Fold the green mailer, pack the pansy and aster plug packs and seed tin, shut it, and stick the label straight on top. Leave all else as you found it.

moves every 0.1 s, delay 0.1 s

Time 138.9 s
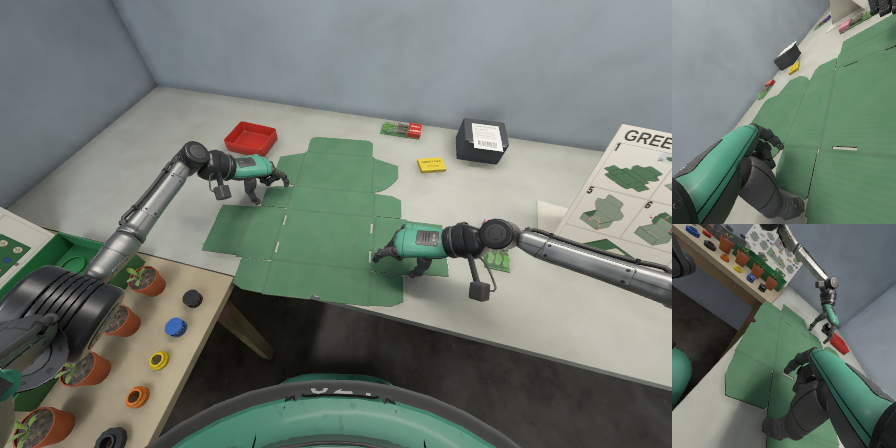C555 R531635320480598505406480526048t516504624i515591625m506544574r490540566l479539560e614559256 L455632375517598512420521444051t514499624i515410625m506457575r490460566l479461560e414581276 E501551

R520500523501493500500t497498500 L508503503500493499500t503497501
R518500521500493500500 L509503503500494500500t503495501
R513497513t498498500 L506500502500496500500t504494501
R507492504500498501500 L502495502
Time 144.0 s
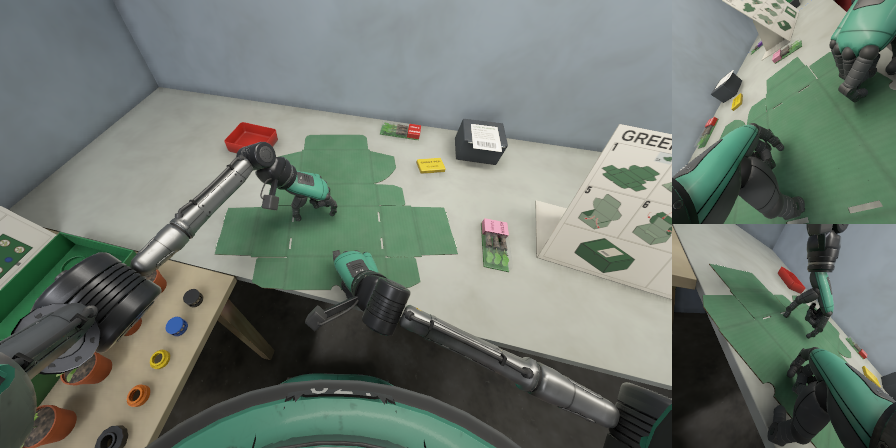C555 R500641312497599510469490594027t516518606i516576607m506544575r490540567l479539560e587591246 L485634357501600501402501482049t515499624i515412625m506457575r490460566l479461560e423581281 E501551

hold
Li500495500
R501503504t500499500
R501499504 L498514498t500498500i500495499
R501495503e503498503 L499514497
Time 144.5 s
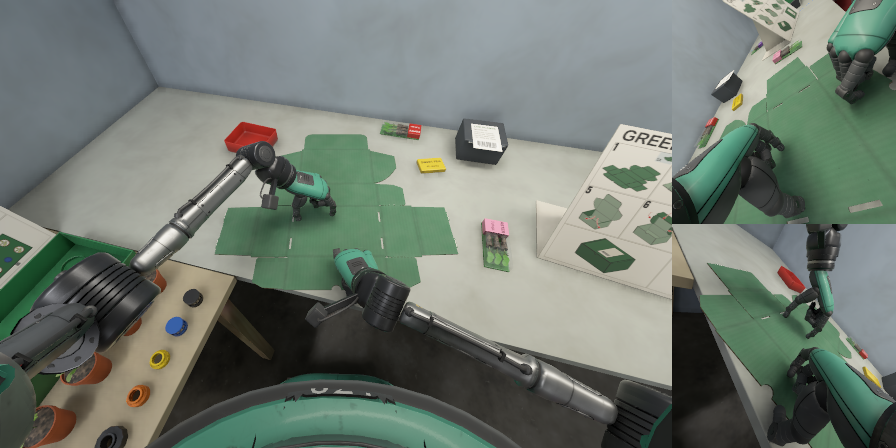C555 R501641313497599510469490594028t516517606i516576607m506544575r490540567l479539560e587591246 L485634357501600501402502482049t515498624i515411626m506457575r490460566l479461560e423581281 E501551

R500496498e504498500 L499514497i499494499
R500500494
R500505494499500500500t500501500
R500506499 Lt501498501
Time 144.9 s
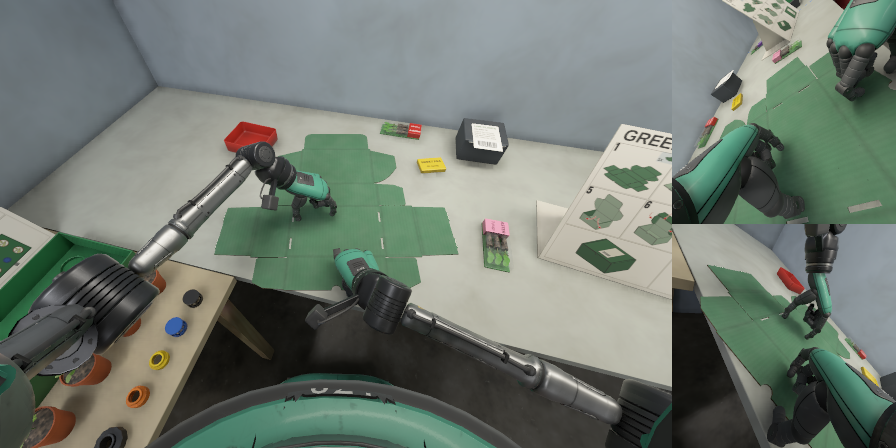C555 R501640311497599510469489594028t516517607i516576607m506544575r490540567l479539560e588591245 L485634356501600501402501482049t514497624i514411625m506457575r490460566l479461560e423581280 E501551

R500504507499500500500 Li501494499
R500502511
R500496510501500500500 Li501496500
R500489506503500500500 Lt502497500i501496500
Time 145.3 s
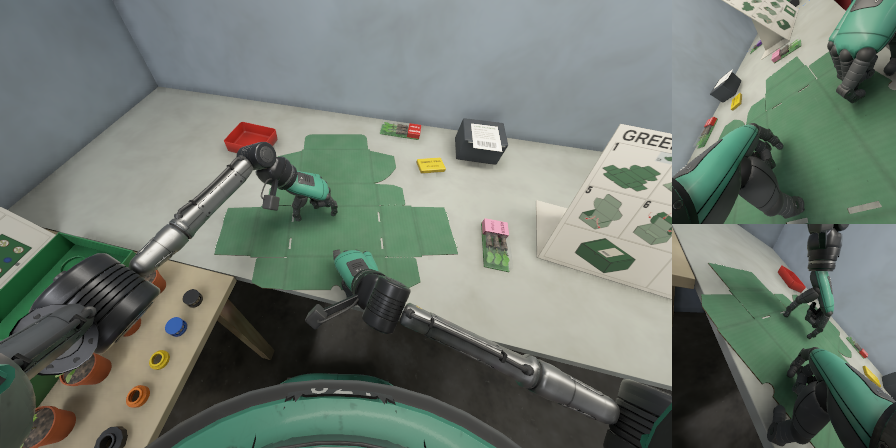C555 R500641312497600509469491595028t516517607i516576607m506544575r490540567l479539560e587591246 L485634356500600501402500482051t514498625i515408625m506457575r490460566l479461560e423581281 E501551

R500481507502500500500 Lt502497500
R501477510499500500500t499501499 Lt502498500i501500500
R500476515496500499500 Lt501494501i500508501m500500498r500500499l500500499
R500476519495500498500 Lt501491501i501511501m500500497r500500497l501500497
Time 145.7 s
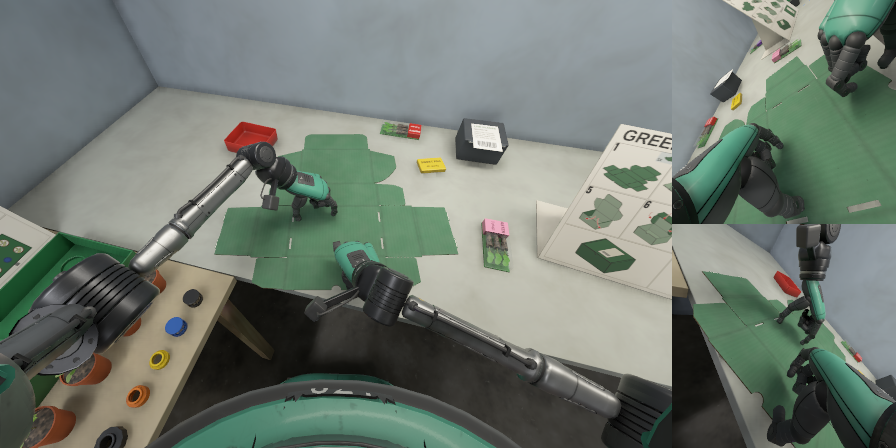C555 R501633315497599510469490595027t516518607i516576607m506544575r490540567l479539560e587590249 L485634356500600501402501482050t514498624i515408625m506457575r490460566l479461560e423581281 E501551

R499477524496500499500 L498513497t501492501i501508501m500500497
R500480528e494494523 Lm500500497r500500497l501500497
R500484532502500501500 Lt501490500i501509500m500500497r500500497l500500497
R501489535504500501500 Lt501489500i501510500m500500497r500500497
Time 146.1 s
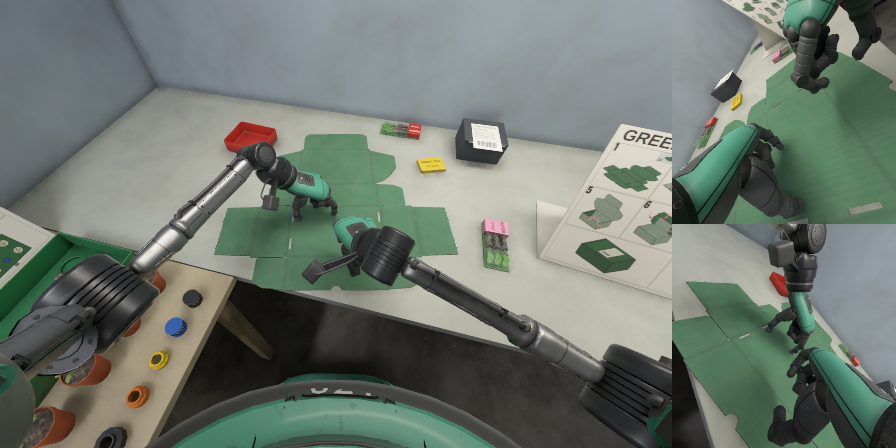C555 R501624324498600506469494595027t516518606i516576607m506544575r490540567l479539560e584589258 L485634356501600501402501482051t514498624i514409625m506456571r490460563l479461556e423581280 E501551

R505498535505500502500 Li501511501m500500497r500500497l500500498
R510507535504500501500 Lt502491501i501508501m500500497r500500497l501499498
R514513534503500501500 Lt502493501i501507501m500500497r500499498l500499498
R515515534503500501500 Lt502494501i501505501m500499499l500499499
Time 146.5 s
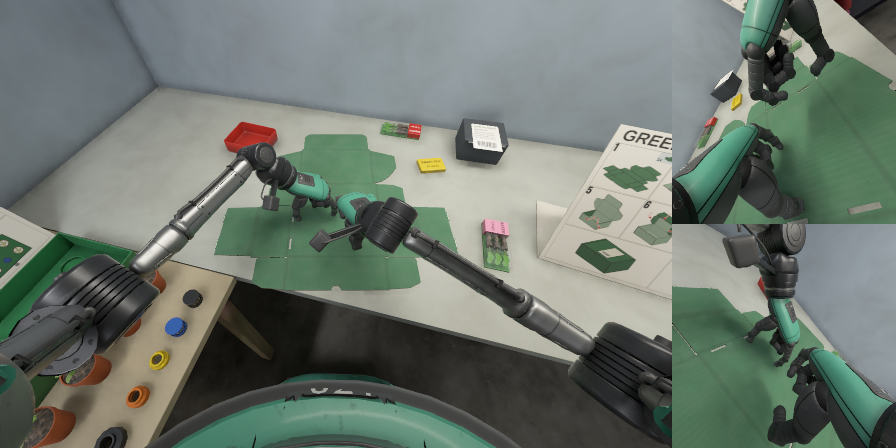C555 R503624339497599512469488594027t516518606i516576607m506544575r490540567l479539560e583587262 L485634356501600501402501482051t514498624i514409625m506456567r491460559l479460553e423582280 E501551

R515520530504500501500 Lt502495501i501504501m500500501r499499501l500500501
R512524525504500501500 Lt502496500m500500503r499499503l500500502
R507519514503500501500 Li501503500m500500503r500500503l500501503
R501505504 Lt501492500i501507500
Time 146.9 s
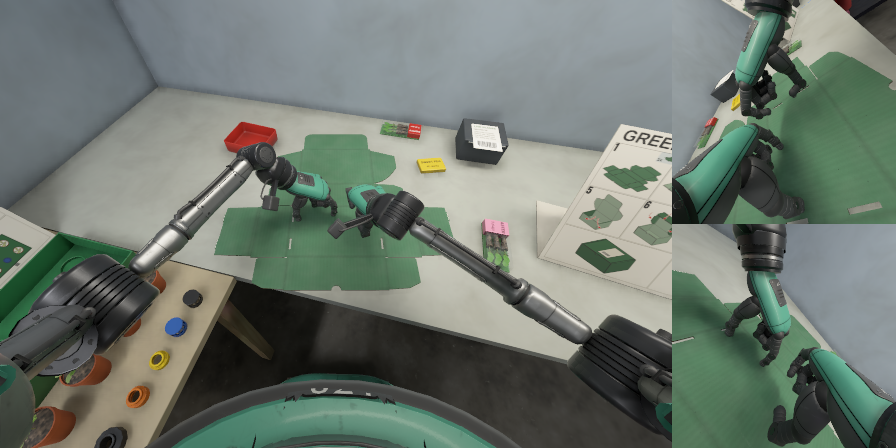C555 R509633350495599516469483593027t516518606i516576607m506544575r490540567l479539560e583587262 L485634356501600501402501482051t514498624i514409625m506456568r490459560l478460554e423582280 E501551

R494484490500501500500e504498500 Lt501491501i501508501m500500499r500500499l501500500
R489468479498500499500 Lt501493501i501507501l500499498
R491462471496500498500 Lt502494501i501505501l500499499
R498466466494499496500 Lt502495501i501504501m500500501
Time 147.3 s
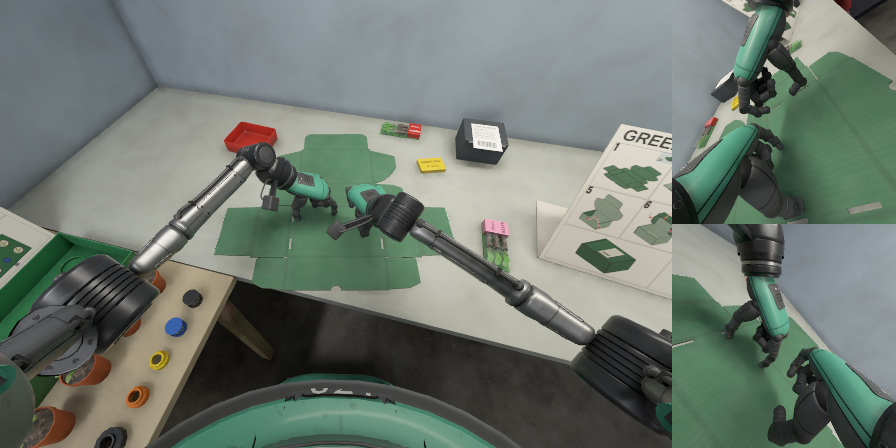C555 R506625344495599516469484594027t516518606i516576607m506544575r490540567l479539560e585586262 L485634356501600501402501482051t514498624i514409625m506456568r490459560l478460554e423582280 E501551

R512474463492498493500 Lt502496501r500500501l501501501
R524482462490498491500 Li500503500m500500502r500500502l501501502
R531487462489498490500 Lt501494500i501506500
R531489465490498490500 Lt501491500i501508500m500500499r500499500l500500499
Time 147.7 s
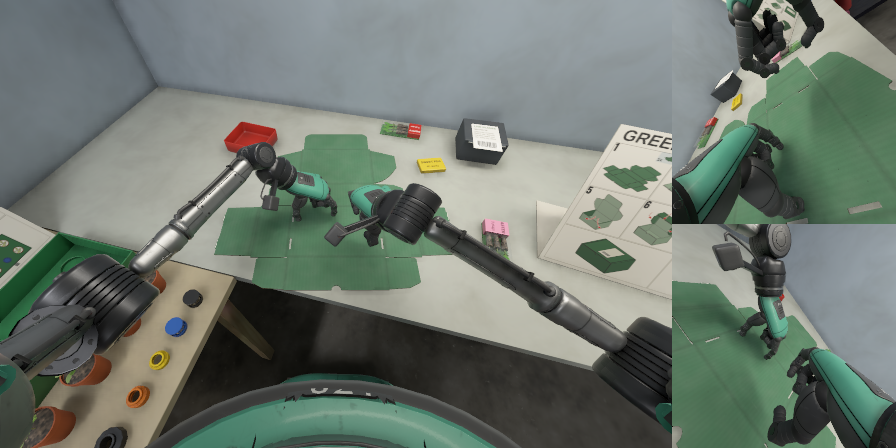C555 R512615329504600506467496594027t516518606i516576607m506544575r490540567l479539560e593582260 L485634356501600501402501482051t514498624i514409625m506456569r490459561l479460556e423581280 E501551

R520493478493498493500 Lt501490501i501509501m500500497r500499497
R508498491 Lt501492501i501507501l500499498
Lt502494501i501505501
R500500501499500499500 Lt502495501i501504501m500500501r500500501
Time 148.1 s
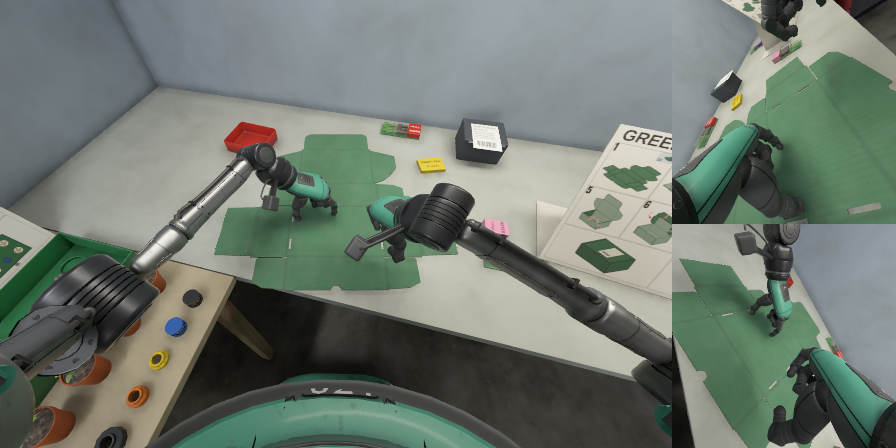C555 R520612321512599499465506593027t516518606i516576607m506544575r490540567l479539560e596580258 L485634356501600501402501482051t513498624i514409625m506456567r490458559l478460554e423582280 E501551

Lt502496501m500500502l500500501
Li501503500m500500503r500501502l500501502
Lt502495500i501505500r500501502
Lt501490500i501509500
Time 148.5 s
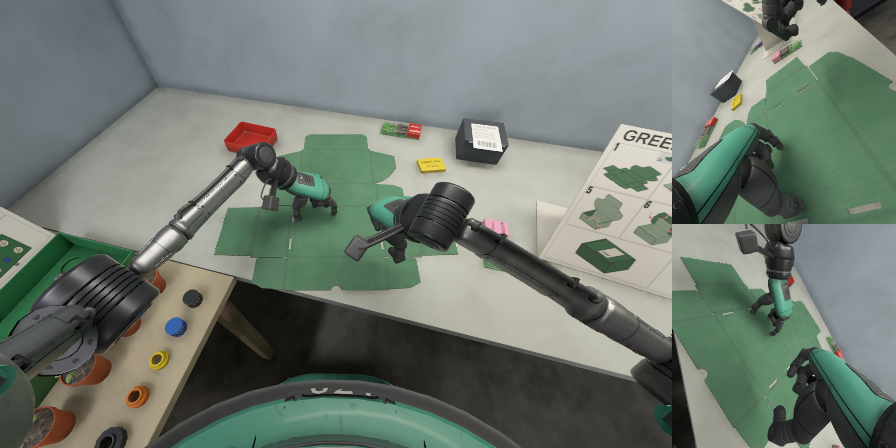C555 R520612320513599498465506593027t516518606i516576607m506544575r490540567l479539560e596580258 L485634356501600501402501482051t514499624i514409625m506456569r490459561l478460555e423581280 E501551

R499501503 Lt502486501i502512501m500500498r500499498l501499498
R499501504 Lt501489501i501510501m500500497r500500497
Lt502492501i501507501r500500497
Lt502494501i501505501m500500498r499499499
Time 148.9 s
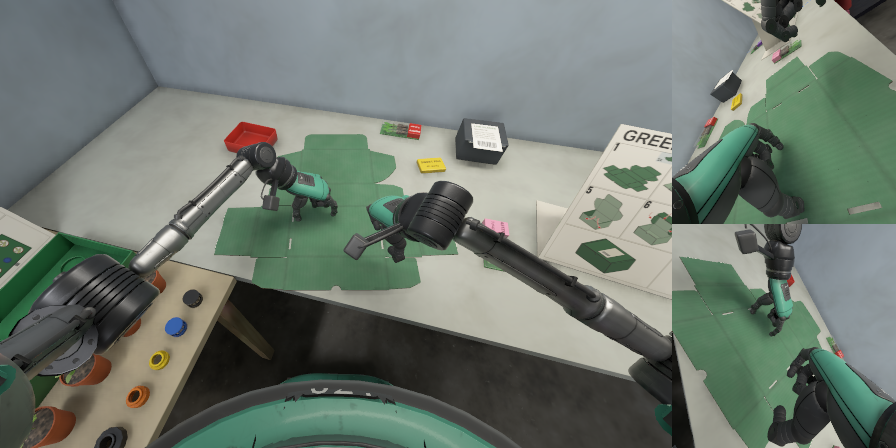C555 R520612321513599498465506593027t516518606i516576607m506544575r490540567l479539560e596580259 L485634356501600501402501482051t514498624i514409625m506456567r490459559l479459554e423581280 E501551

Lt502495501i501504501m501500500r499499500
Lm500500502r500500502l500500501
R492509496501501502500 L497514499t502492500i501506500
R478523488504502506500 L497514500t502488500i501511500m500499500r500500499
R468536482506502508500 L497514501t501484500i501514500m500500497l500500498
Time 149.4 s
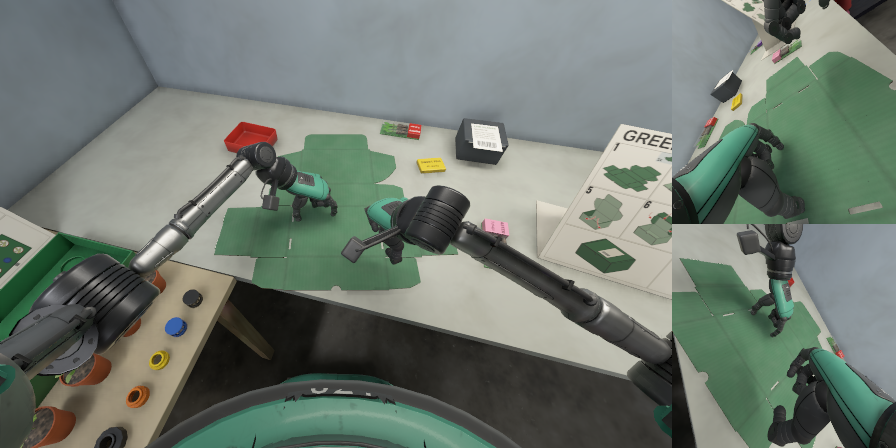C555 R516616319509600500466503594027t516518606i516576607m506544575r490540567l479539560e594582256 L485634356501600501402501482051t515499624i515409625m506456568r490459560l478459555e423581281 E501551

R467542481506502508500 L497513500t501487501i501511501m500500497r500499497
R470544484506502507500e489515479 L497513500499500501500t500490501i500508501m500500497l500499498
R474543486505501507500 Lt500494501i500505501
R482538490504501505500 Lt500497500i500503500m500500501r500500501l501500501
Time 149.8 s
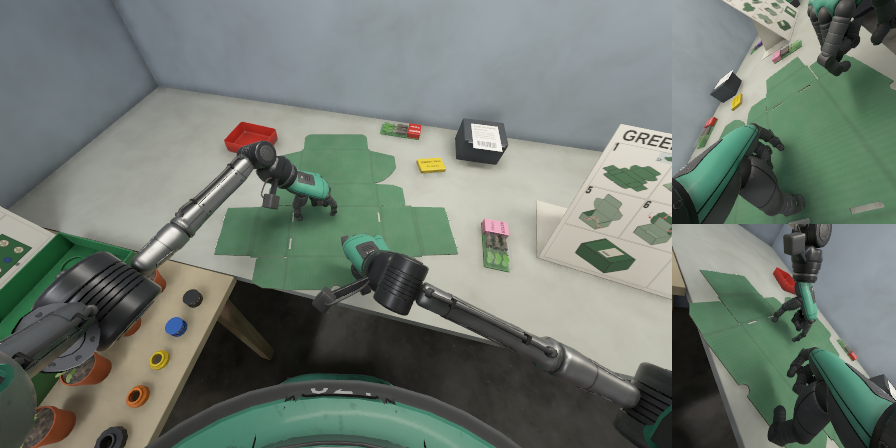C555 R503633312499600509468491594027t516518606i516576607m506544575r490540567l479539560e590589248 L485634357501600501402501483046t515495625i515411626m506456564r490458557l478459552e423581281 E501551

R491531496 L497514499t500498500i500502500m500500503r500501502l501501502
R498520504 Lt500499500i500501500m500500504r500501503l501501503
R500509512 Lm500500504r500501503
R501504514 Lt499500500i499500500r500501503l500501502
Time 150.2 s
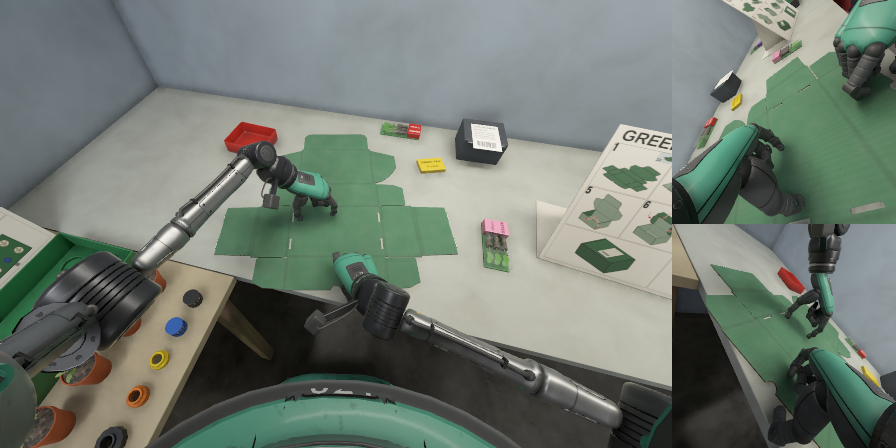C555 R500641312497599511469489594027t516518606i516576607m506544575r490540567l479539560e587591246 L485634357501600501402501483047t515495624i515411625m506456568r490459561l479460555e423581281 E501551

Lm500501503l500501502
Li500499500r500500502
Lm500500502l500500502
Lr500500502
R501503505 L497514499t500501500m500500501
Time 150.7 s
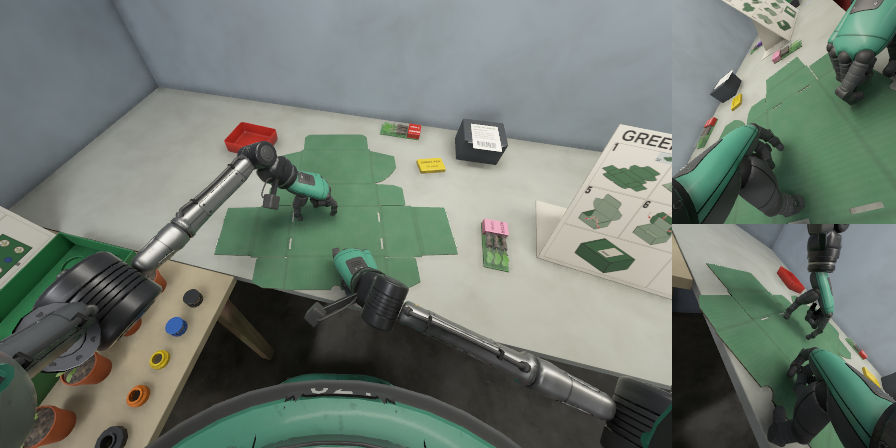C555 R500641313497599510469489594028t516517606i516576607m506544575r490540567l479539560e587591247 L485634357501600501402501483047t515495624i515411625m506456572r490459564l478461558e423581282 E501551

R501502507t500501500 L497514497
R501500507 L497514496m500500501
R501496506
R501495506
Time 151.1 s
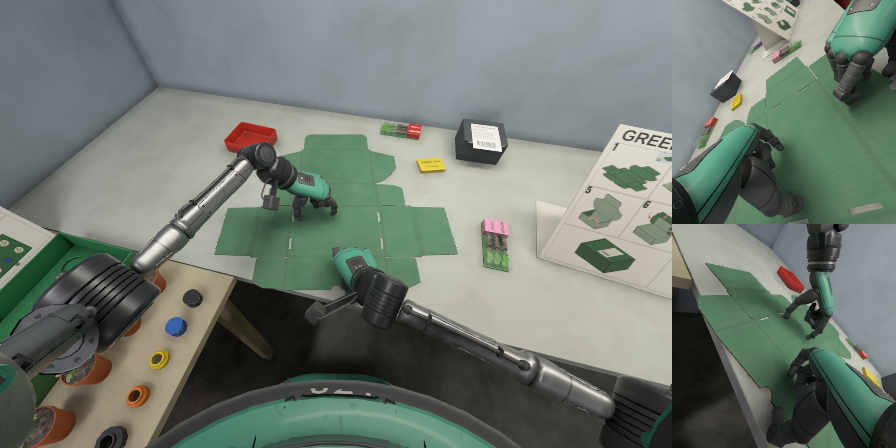C555 R500640313497599510469490595029t517516607i516576607m506544575r490540567l479539560e586591247 L485634356501600501402501482046t514495624i514411625m506457573r490460564l478461558e423581281 E501551

hold
Rt499503498
R501498505t498504498
hold
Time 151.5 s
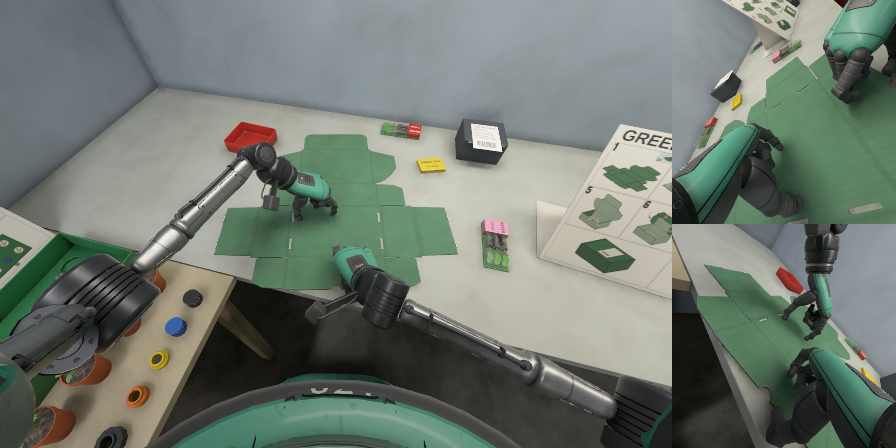C555 R500640313497599510469489594029t518516608i516576607m506544575r490540567l479539560e587591247 L485634356501600501402501482046t514495624i514411625m506456573r490460564l478461558e423581281 E501551

R500497505
R500496505t497504497
R500498502
R500502497t497504497
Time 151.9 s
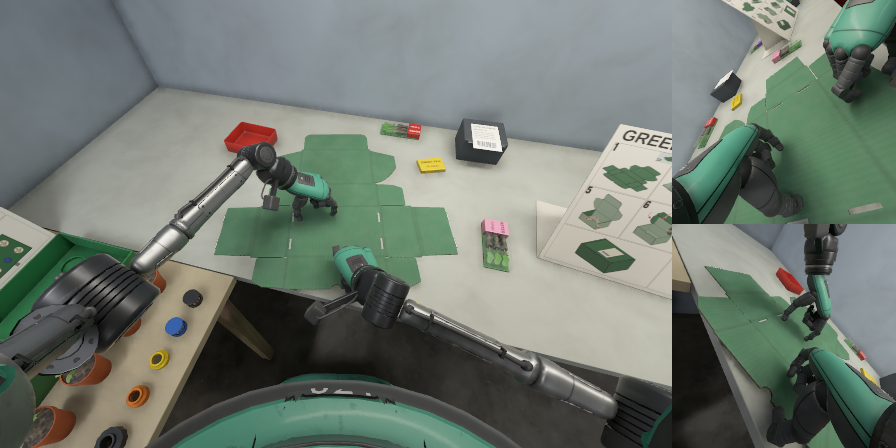C555 R500639313497599511469489594028t516517607i516576607m506544575r490540567l479539560e587591247 L485634356501600501402501482046t514495624i514411625m506456573r490460565l478461558e423581281 E501551

R500506495499500500500
R501508497498500500500
R501506503498500499500
R500503509t501498501
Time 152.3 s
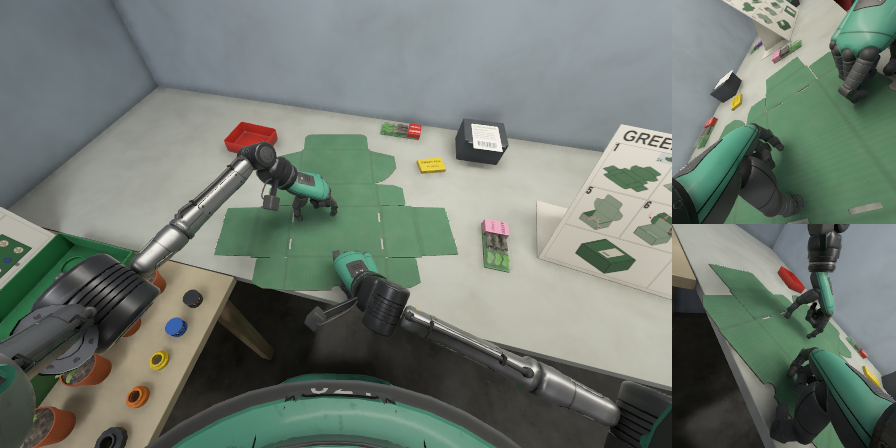C555 R500641311497600509469490595024t514521605i516576607m506544575r490540567l479539560e587591246 L485634356501600501402501482046t514495624i514411625m506456573r490460565l478461558e423581281 E501551

R500501511t502497501
Rt502498501
hold
hold
